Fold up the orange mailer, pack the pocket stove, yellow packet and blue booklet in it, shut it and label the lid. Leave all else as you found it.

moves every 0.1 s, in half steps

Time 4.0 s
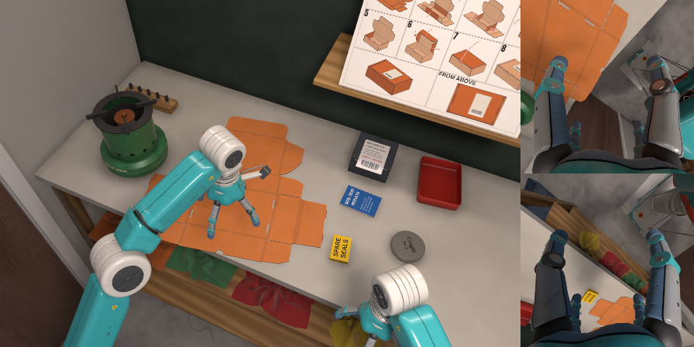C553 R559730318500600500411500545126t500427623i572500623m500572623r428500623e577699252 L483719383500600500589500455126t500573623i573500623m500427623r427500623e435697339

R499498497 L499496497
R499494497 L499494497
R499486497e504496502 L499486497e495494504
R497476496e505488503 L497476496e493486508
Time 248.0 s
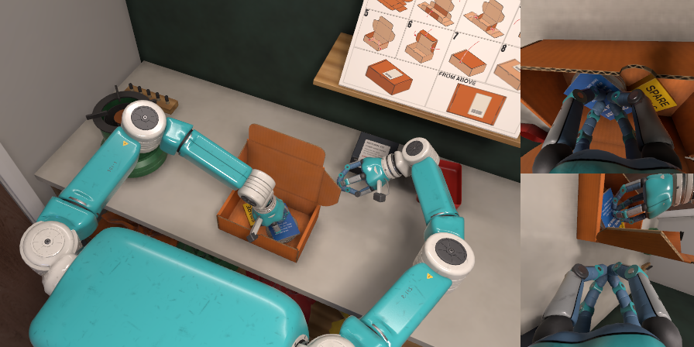C553 R558741419424565510469451581003t500491622i508500622m500508622r493500622e590701342 L512766403523596516409527469008t500509621i512500622m500487623r487500623e436686416

Lt500513506i504500503
Lt500513506
R500500500 Lt500514506i505500504
Lt500515507i506500504
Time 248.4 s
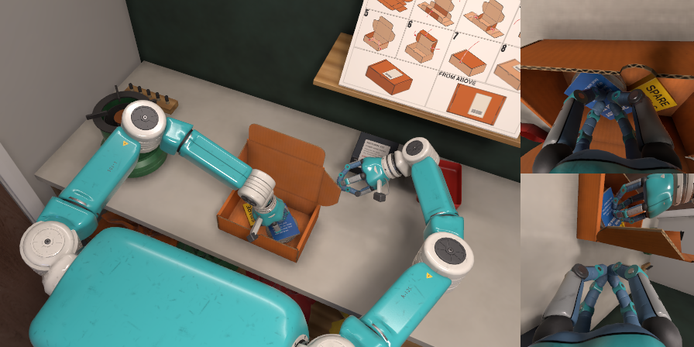C553 R558742419424565510469451581003t500491622i508500622m500508622r493500622e590701342 L512766403523596516409527469009t500509621i511500622m500487623r487500623e436686416

R497498496 Lt500516507
R486498472501504503500 L496518500t500517507i507500504
R472500444503508504500e554496427 Li508500503
R466502429504510505500e556492419 Lt500518506
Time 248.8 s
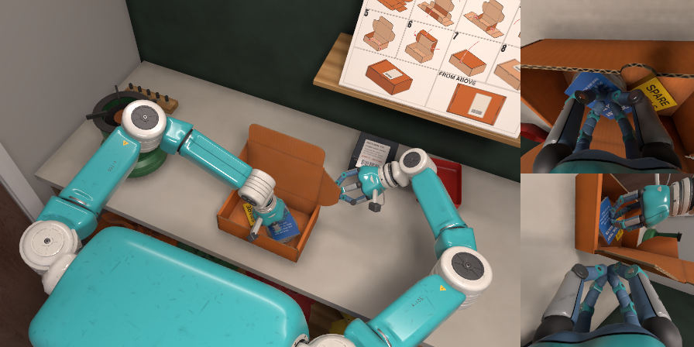C553 R554742411424563514473449581003t500491622i508500622m500508622r493500622e596701335 L512765403523596516409527469009t500510622i511500623m500487623r487500623e436685416

R461502433506512506500 Lt500519507i509500503
R451508448511524506500 Lt500520507
R446508466517536507500 Li510500504
R446506482519542503500 Lt500521507
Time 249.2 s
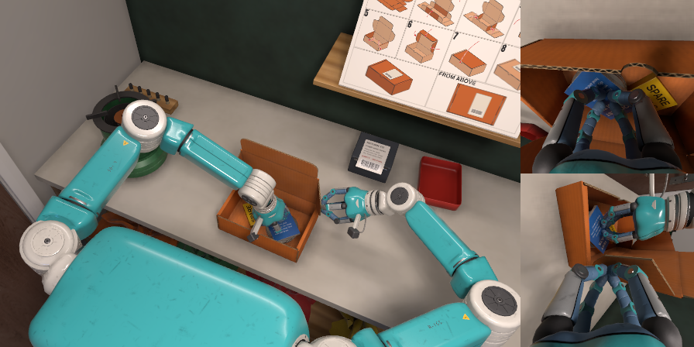C553 R544744402427558536492440580003t500491622i507500621m500508622r493500622e604701317 L512766403523596516409527469010t500510621i512500623m500487623r487500623e436685416

R450502496516542500500e512466470 Lt500521507
R462498502512532500500 Lt500522507i510500504
R477498504507518499500
R488498505503510499500 Li510500503
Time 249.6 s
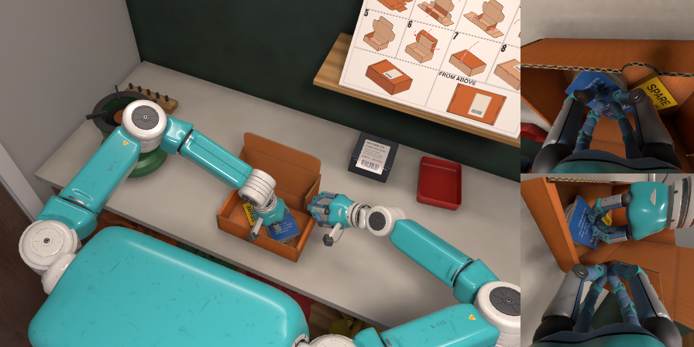C553 R538743403436555555508434575003t500491622i507500621m500508622r493500622e606694314 L512765403523596516409527469011t500511622i512500623m500487623r487500623e436685416

R492498507503510499500
R489500508504510497500
R485500506503508499500
R472500505501506503500e480444537
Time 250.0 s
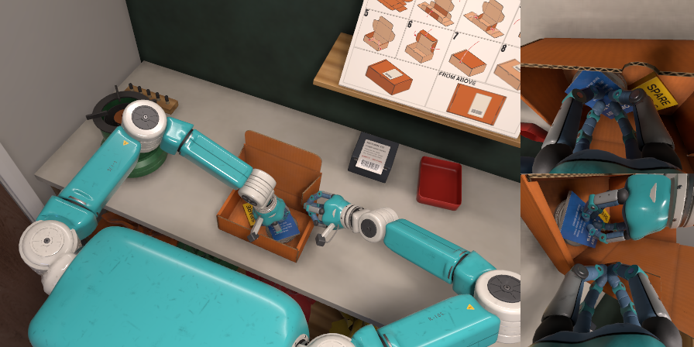C553 R535743404440553560513433573003t500491622i507500621m500508622r493500622e605688316 L512765403523596516409527469011t500511622i514500623m500487623r487500623e436685416

R470502504502506501500 Lt500522507
R492498507502512496500e450386555
R500494516505520496500e421378571
R494496531508530493500e399392586
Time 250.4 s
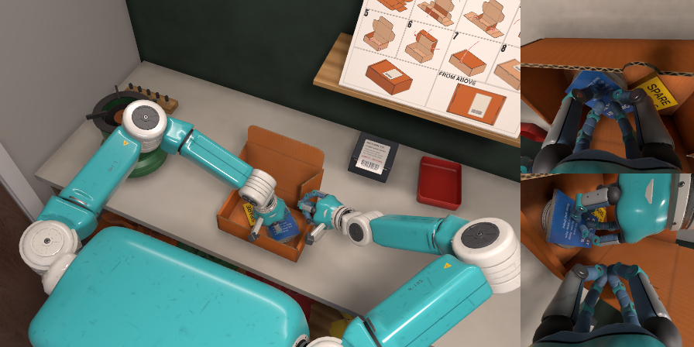C553 R532743406447551568521430568003t500491622i507500621m500508622r493500622e593666329 L512765403523596516409527469011t500512622i514500623m500487623r487500623e436685416

R487498545510534490500
R490502561509538487500
R496504566508538486500 Li507500503
R498502545503524490500
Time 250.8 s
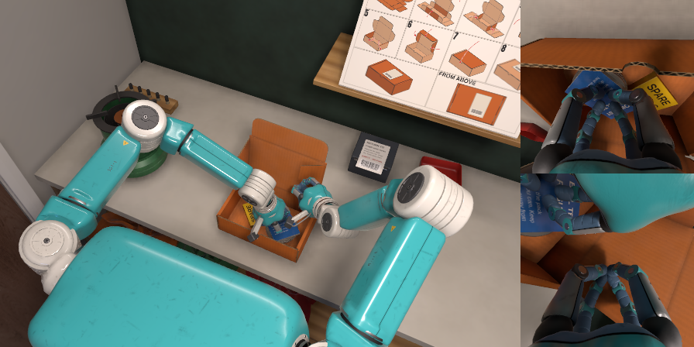C553 R530743418472550582530424557002t500491622i507500621m500507622r493500622e570654346 L512765403524596516409528469011t500512622i514500623m500487623r487500623e437685416

R498498517
R501498503 Li506500503
Lt500521507
hold
Li505500503
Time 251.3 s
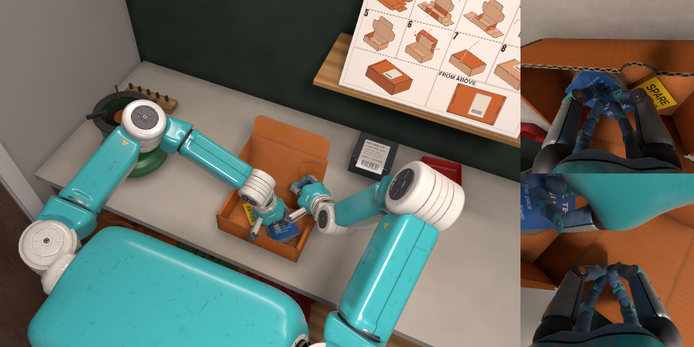C553 R530743419473550582531424557002t500491622i507500621m500507622r493500622e567653348 L512765403523596516409527469012t500512622i515500624m500487623r487500623e436685416

R502500471497486505500
R502500428496468511500
R508500427493466512500e609540425 Lt500521507
R511500458493476508500e581540439 Li505500502
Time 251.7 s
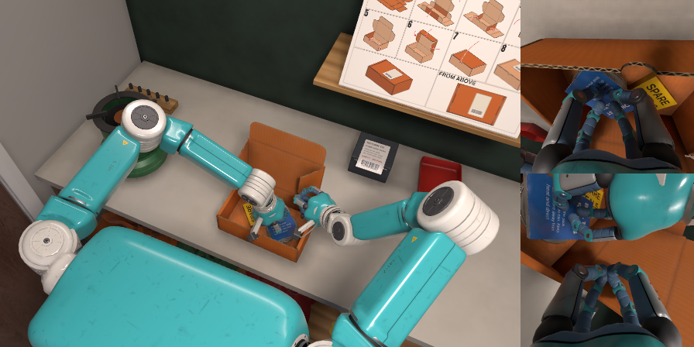C553 R531743408457550575525427563003t500491622i507500621m500508622r493500622e582657338 L512765403523596516409527469012t500512622i514500624m500487623r487500623e436685416

R511500483495484504500e556536455 Lt500520507
R512500491496486503500e550538459 Li504500502
R511500488496486503500e551546457
R512498486495486502500
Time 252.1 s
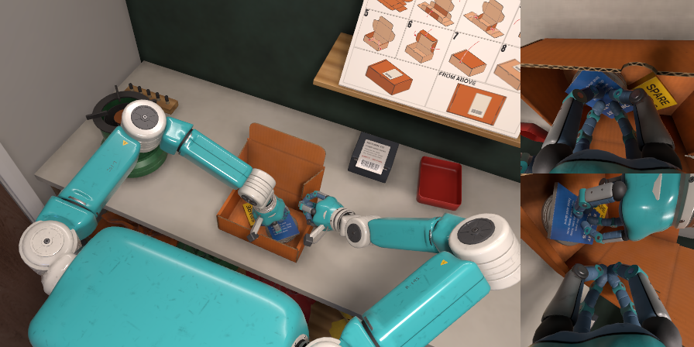C553 R533743405448552568519429568003t500491622i507500621m500508622r493500622e593666329 L512765403523596516409527469012t500512622i514500624m500487623r487500623e436685416

R508498489494484503500
R507500490495484504500 Lt500519507
R520500493497488501500 Li503500501
R525496495497486501500e532600449
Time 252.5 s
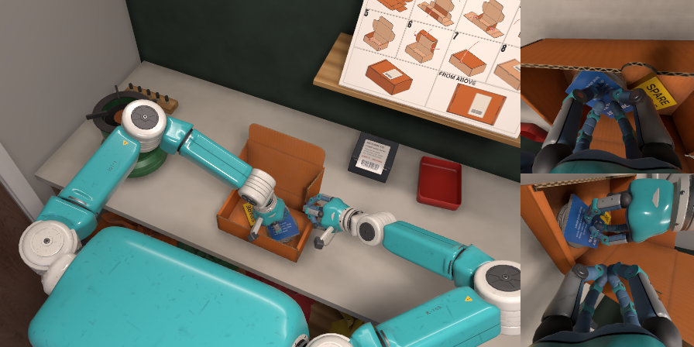C553 R536744402441554560513432573003t500491622i507500621m500508622r493500622e604684317 L512765403523596516409527469012t500512622i514500624m500487623r487500623e436685416

R523496496495482502500e518586462
R524498497494482503500
R520496497495480504500 Li502500501
R520496497495480504500
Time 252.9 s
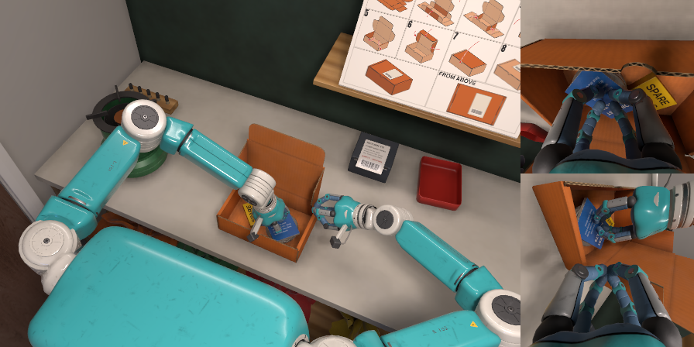C553 R541744401433555549503436577003t500491622i507500621m500508622r493500622e607698311 L512765403523596516409527469011t500512622i515500624m500487623r487500623e436685416

R518484487498486495500 L493500501
R514462471506498481500 L486462501496500498500i501500500
R506446460513508468500 L469440506496502495500t500516505i499500499
R497442460517514464500 L451442510496502495500t500497499i498500499
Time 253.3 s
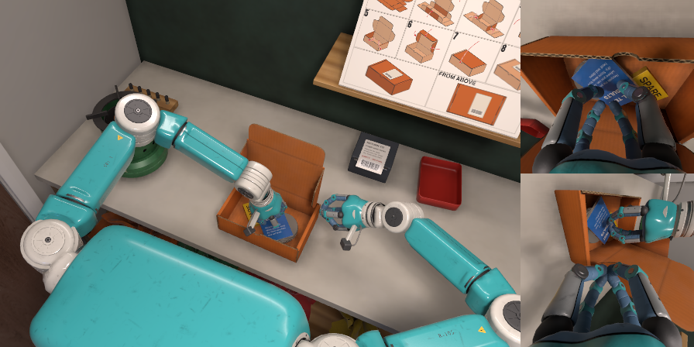C553 R545737395439562549493434574003t500491622i507500621m500508622r493500622e608690306 L509759404524596514409527469029t500529629i515500624m500487623r487500623e431681417

R491442461519518465500 L439456512t500486495i498500499
R485444478518520467500 L439464517496502498500t500486495
R478446495517520468500 L439464517497502496500t500491496
R471446507518520467500 L436466517494500494500t500500498i503500500m500496500r496500500
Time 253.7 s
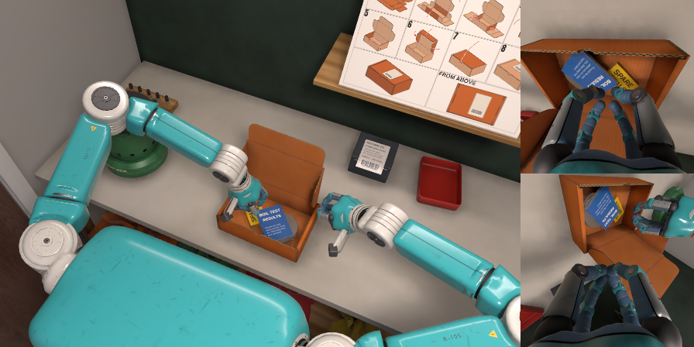C553 R541726391463567564484427567003t500491622i507500621m500508622r493500622e606675302 L496750407527596511409529469015t500515624i514500623m500487623r487500623e415676421

R464438519523522462500 L436468522481496489500t500510499i512500500m500487500r488500500
R455428532527526458500 L434470525466494484500t500519500i520500500m500479500r480500500e385510501
R448424538528528456500 L431472531456490481500t500524500i526500500m500474500r474500500
R448426538527528455500e420446627 L431474531452490479500t500527500i528500500m500472500r472500500
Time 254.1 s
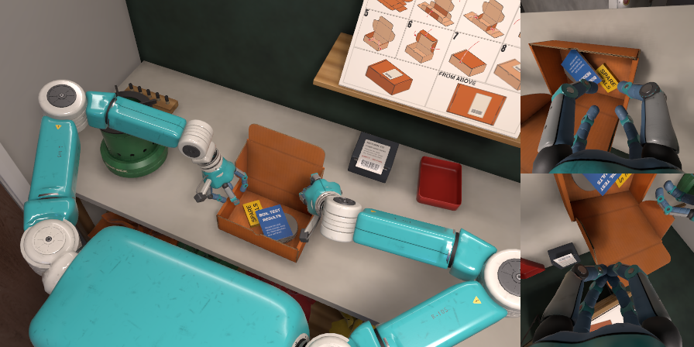C553 R532711397495560580472423557003t500491622i507500621m500508622r493500622e598669322 L482744412537592491414530458049t500532624i530500623m500469624r470500623e391678421

R455434541527528455500e401444619 L437474532452490476500t500527500i529500500m500471500r471500500
R461442551525526454500 L443470533452490476500t500528500i529500500m500471500r471500500
R466456570516520458500 L459466537452490479500t500524499i525500499m500475499r474500499
R475468589507514465500 L479460543452488479500i516500499m500479497
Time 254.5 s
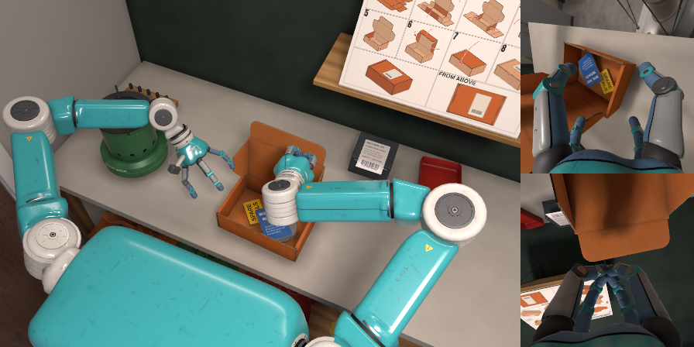C553 R524699409527543586457425551003t500491622i507500621m500508622r493500622e577659344 L470737419554576464423526441117t500567624i565500624m500436625r435500624e373687417

R483478598505512471500 L494454549452488476500m500485496r492500499
R486486593504510472500e428498545 L504450552452490476500m500490497
R491492559502506483500 L508448552453490477500e524556511
R497496519501502494500 L509448550453490477500m500499500e526568507
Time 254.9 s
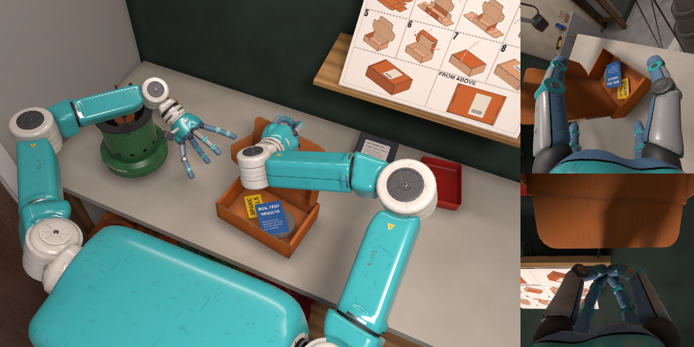C553 R521695428541534584448433553003t500491622i507500621m500508622r493500622e562658354 L470726431569549446433515427126t500574623i573500623m500420621r427500623e374696418

L508450548452488476500t500499500m500505502e532568508
L507452545455490478500m500507502e534558505
L503470529473494487500e524538502
Le509514500
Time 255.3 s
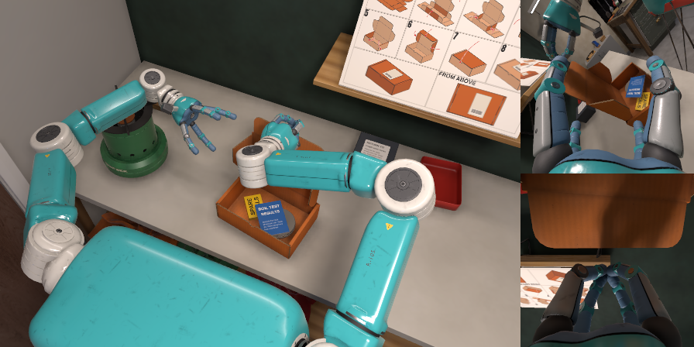C553 R521695428541534584447434553003t500491622i507500621m500508622r493500622e562658354 L472717440578520441439501421126t500573623i573500623m500427623r427500623e381708419

hold
L499498497500500500500
hold
hold
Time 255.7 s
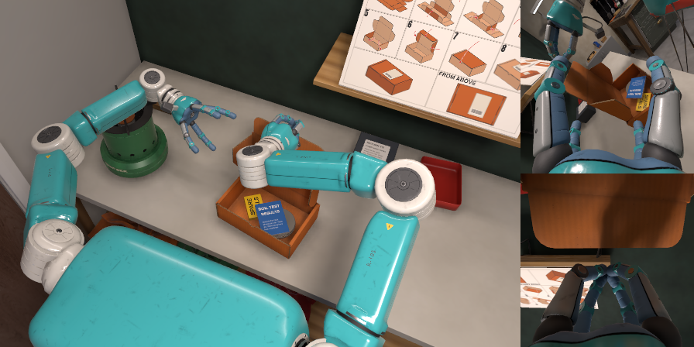C553 R521695428541534584447433553003t500491622i507500621m500508622r493500622e562658354 L472717440578520440439501421126t500572623i573500623m500427623r427500623e381709419

hold
R499496497
R499496497 L500496496
R497496496 L501496494
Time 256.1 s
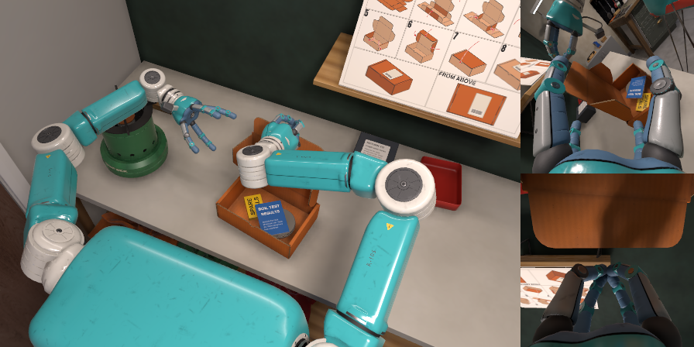C553 R521695428541534584447433553003t500491622i507500621m500508622r493500622e562658354 L472717440578520440439501421126t500572623i573500623m500427623r427500623e381708419

hold
hold
R499496497
hold
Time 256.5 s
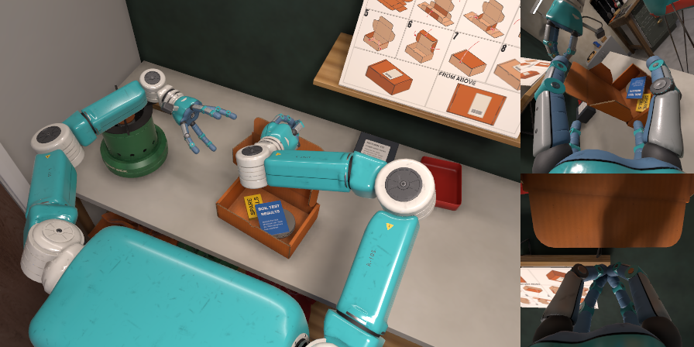C553 R521695428541534584447433553003t500491622i507500621m500508622r493500622e562658354 L472717440578520441439501421126t500572623i573500623m500427623r427500623e381709419

R495502488493504505500t500501500i499500500m500498499r502500499 L497498496t500494500i495500500m500506500r506500500
R483512468476510514500t500494500i507500501m500506500r494500500
R472522451463514521500t500486501i515500502m500515501r485500501 L495496497t500495500m500505500r505500500e498506499
R471526445459516521500t500483501i518500501m500517501r482500501 Lt500497500i496500499m500505500r505500500e499512497
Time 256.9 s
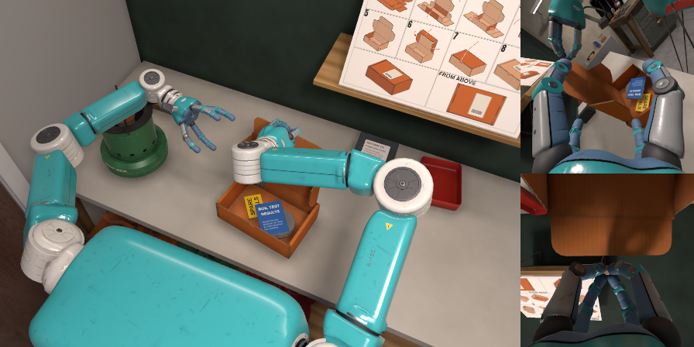C553 R518698422542551575457438566013t500486623i513500622m500513622r488500622e561658354 L471717439578520441439501421120t500567623i568500624m500433623r433500623e380709419

R474534447458514523500i514500501m500514501 L497498496t500497500i496500500m500505500r505500500
R478548449459510525500t500494500 L497498496i496500500m500505500r505500500e499512497
R482562449459504525500r496500500 L497498496t500497500i495500500m500505500r504500500e499512497
R483570452458502527500 L497496496t500497500m500505500r504500500e500516496
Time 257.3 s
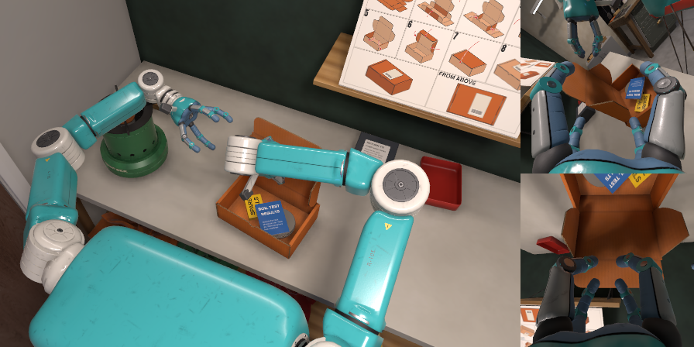C553 R513710410535578552472456585039t500474623i526500623m500526623r474500623e561663357 L471717439578520441439501421111t500563623i563500623m500439623r439500623e380711418

R485574453458500527500 L495496497t500497500i496500500m500505500r505500500
R485576456460500528500 Lt500497500i495500500m500505500r505500500
R486576458461500526500e522556505 L497498496t500497500i495500500m500505500r505500500e501510498
R486580463464500524500e518558505 L497498496t500497500i495500500m500505500r505500500e500516496
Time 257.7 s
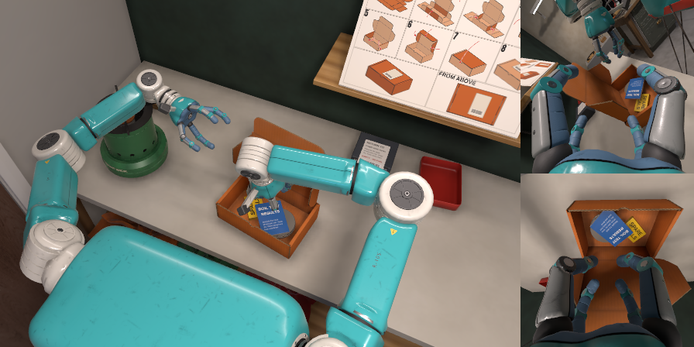C553 R509728400516595525479479595039t500474623i527500623m500526623r474500623e566675358 L470717439578520441439501421101t500559623i557500623m500445623r444500623e380714418

R485586469468500521500 L496496495t500496500i495500500m500505500r505500500e500514496
R484590475469500520500 L495496497t500496500i495500500m500505500r505500500e500514496
R487586482475500516500 Lt500496500i495500500m500505500r505500500e502512496
R493576487485500510500 L497498496t500496500i495500500m500505500r505500500
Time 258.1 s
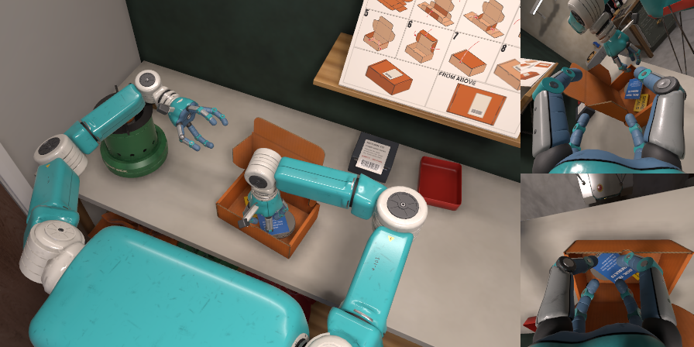C553 R506747394502600503481498598039t500474623i527500623m500527623r474500623e568689360 L470717439578520441439501421090t500555623i552500623m500451623r450500623e380716417

R497554494494500506500 Lt500496500i495500500m500505500r505500500
R497524496 L497498496t500496500i495500500m500505500r505500500
L496498498t500496500i495500500m500505500r505500500
Lt500496500i495500500m500505500r505500500
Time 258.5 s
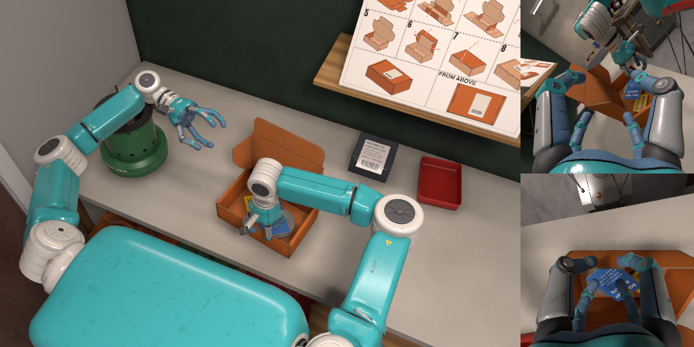C553 R505755394499600500481500598039t500474623i527500623m500527623r474500623e568694360 L469717438578520440439501421080t500550623i546500623m500456623r455500623e380717417

Lt500496500i495500500m500505500r505500500
Lt500496500i495500500m500505500r505500500
Lt500495500i495500500m500505500r505500500
Lt500495500i495500500m500505500r505500500
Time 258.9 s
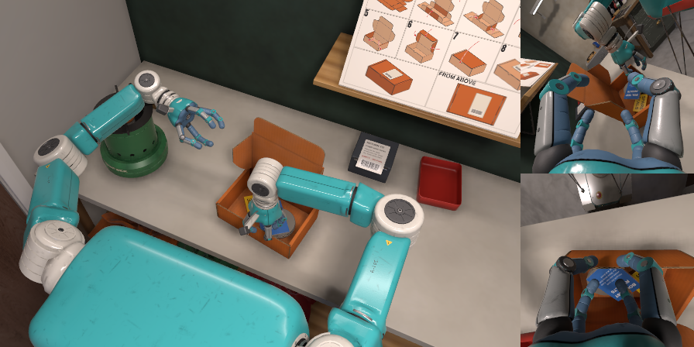C553 R505755394499600500481500598039t500474623i527500623m500527623r474500623e568694359 L469717438578520441439501421070t500545623i541500623m500462623r461500623e380717417

Lt500495500i495500500m500505500r505500500
Lt500495500i495500500m500505500r505500500
Lt500495500i495500500m500505500r505500500
Lt500495500i495500500m500505500r505500500
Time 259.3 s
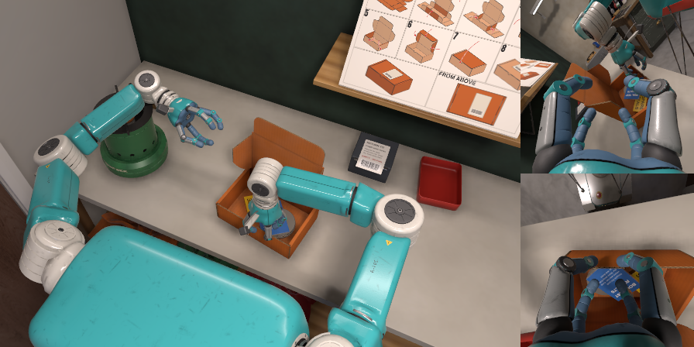C553 R505755394499600500481500598039t500474623i527500623m500527623r474500623e568694359 L469717438578520441439501421058t500539623i535500623m500467623r466500623e380717417

Lt500495500i495500500m500505500r505500500
Lt500495500i495500500m500505500r505500500
Lt500495500i495500500m500505500r505500500
Lt500495500i495500500m500505500r505500500
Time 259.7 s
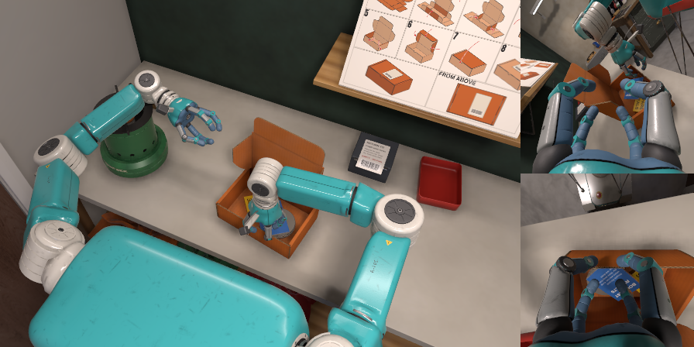C553 R505755394499600500481500598039t500474623i527500623m500527623r474500623e568694359 L469717438578520441439501421046t500532623i529500623m500473623r472500623e380717417

Lt500495500i495500500m500505500r505500500
Lt500495500i495500500m500505500r505500500
Lt500495500i495500500m500505500r505500500
Lt500495500i495500500m500505500r505500500
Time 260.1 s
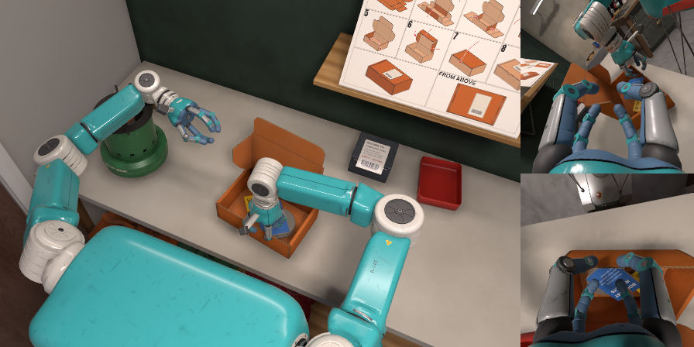C553 R505755394499600500481500598039t500474623i527500623m500527623r474500623e568694359 L469717438578520441439501421035t500526623i524500623m500478623r477500623e380717417

Lt500495500i495500500m500505500r505500500
Lt500495500i495500500m500505500r505500500
Lt500495500i495500500m500505500r506500500
Lt500495500i494500500m500505500r506500500
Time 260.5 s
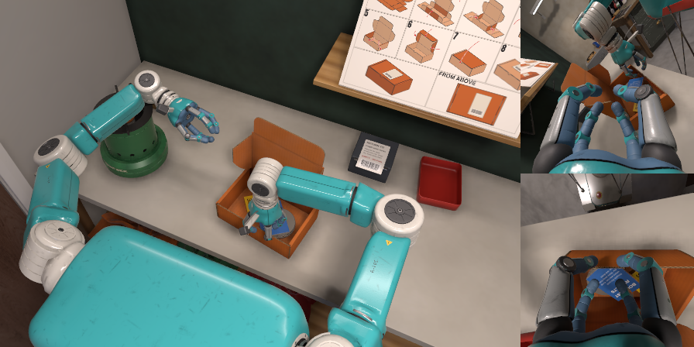C553 R505755394499600500481500598039t500474623i527500623m500527623r474500623e568694359 L469717438578520441439501421023t500520623i518500623m500484623r483500623e380717417

Lt500495500i494500500m500505500r506500500
Lt500495500i494500500m500506500r506500500
Lt500495500i494500500
Lt500495500
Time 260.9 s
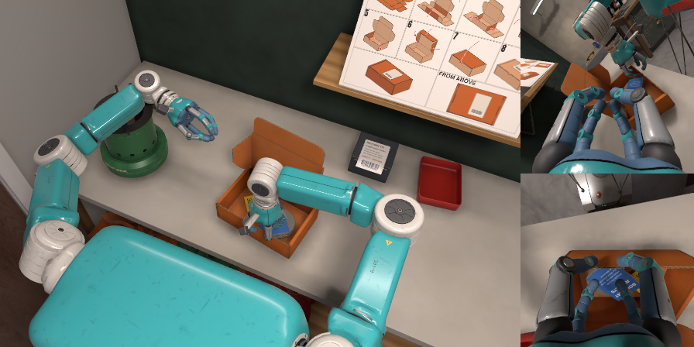C553 R505755394499600500481500598039t500474623i527500623m500527623r474500623e568694359 L469717438578520441439501421011t500514623i512500624m500489624r489500624e380717417

Lt500495500
R499500497 Lt500497498i494500497m500505497r506500497
R499512497 Lt500498500i499500500m500501500r501500500
R499528497501498498500
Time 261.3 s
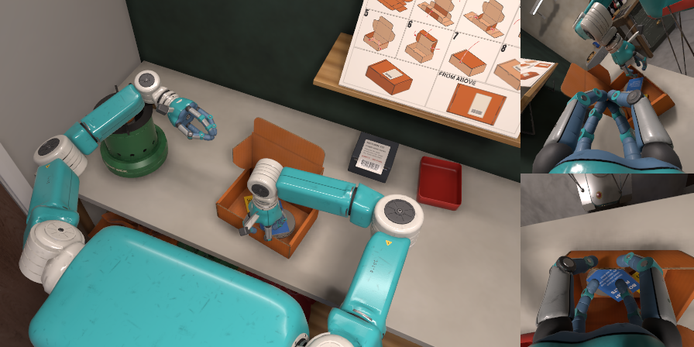C553 R505756394499600500481500598039t500474623i527500623m500527623r474500623e568695359 L469717438578520441439501421005t500510622i508500623m500492623r492500623e380717417

R499536497 Lr499500500
R499536497498498499500 Lt500499500
R499524497
hold
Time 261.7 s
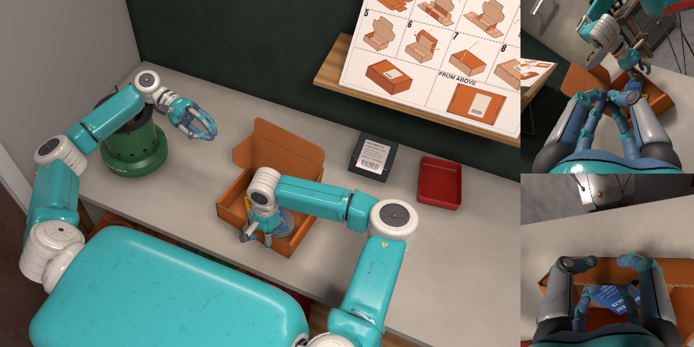C553 R505764393500600499480501598039t500474623i527500623m500527623r474500623e568699360 L469717438578520441439501421005t500509623i509500624m500491624r491500623e380717417

hold
Rt500504500i496500500m500496500r503500500
Rt500505500i495500500m500495500r505500500
Rt500505500i495500500m500495500
Rt500505500i494500500m500495500r505500500
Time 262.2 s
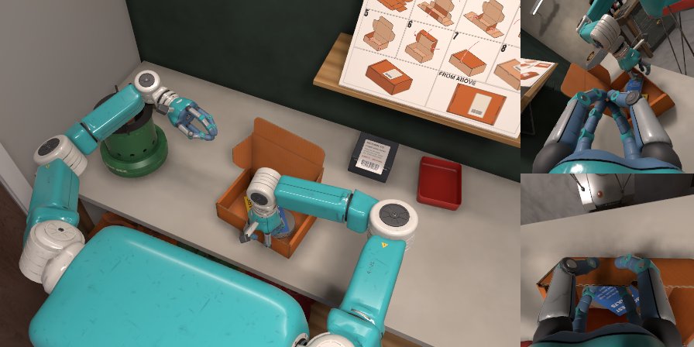C553 R505764393500600499480501598031t500478623i523500623m500523623r477500623e568699360 L469717438578520441439501421005t500509623i509500624m500491624r491500623e380717417

Rt500505500i494500500m500495500r505500500
Rt500505500i494500500m500495500r505500500
Rt500505500i494500500m500494500r505500500
Rt500505500i494500500m500494500r505500500
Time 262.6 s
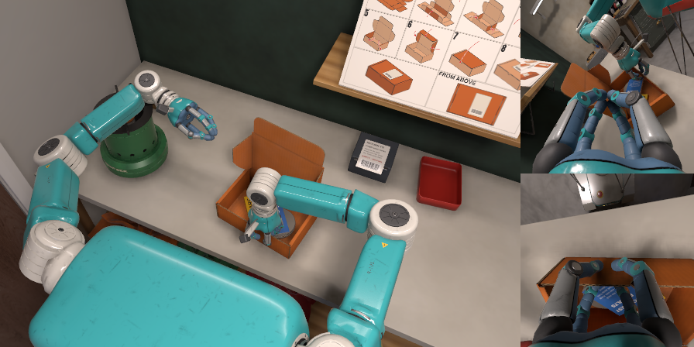C553 R505764393500600499480501598020t500484623i516500624m500517624r482500623e568699360 L469717438578520441439501421005t500509623i509500624m500491624r491500623e380717417

Rt500505500i494500500m500494500r505500500
Rt500505500i494500500m500494500r505500500
Rt500505500i494500500m500494500r505500500
Rt500500499i499500499m500494499r506500499
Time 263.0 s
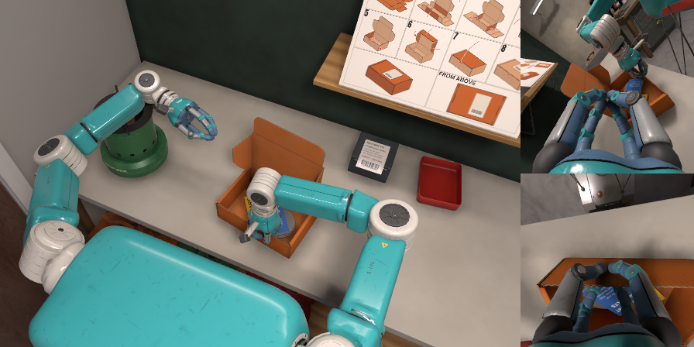C553 R505764393500600499480501598008t500489624i511500624m500511624r488500623e568699360 L469717438578520441439501421005t500509623i509500624m500491624r491500623e380717417

Rm500493500r506500500
Rm500499499r506500500
Rt500511495i484500491m500486491r512500492
Rt500521488i470500479m500473478r525500480 L499496497
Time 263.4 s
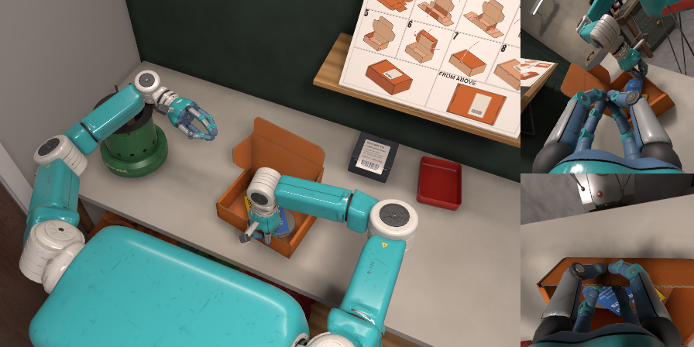C553 R505764393500600500480501598005t500489622i510500623m500508624r492500624e568699360 L469717438578520441439501421005t500509623i509500624m500491624r491500623e380717417

Rt500525483i464500471m500467471r530500472
R505496491500492500500t500522484i467500473
R513496484500486500500
R518498480500484500500
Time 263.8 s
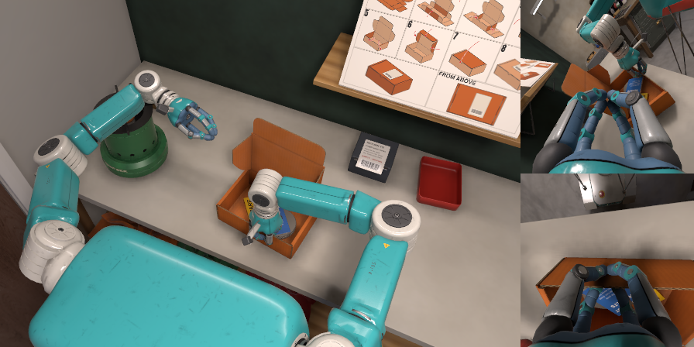C553 R507764392500600500475500597001t500492622i508500622m500507623r493500622e569699359 L469717438578520440439501421005t500509623i509500624m500491624r491500623e380717417

R518498480500482500500
R516496479500482500500
R515496481500484500500t500522484i466500471m501467470r531500472
R509496487500488500500t500523482i465500468m501465467r532500469
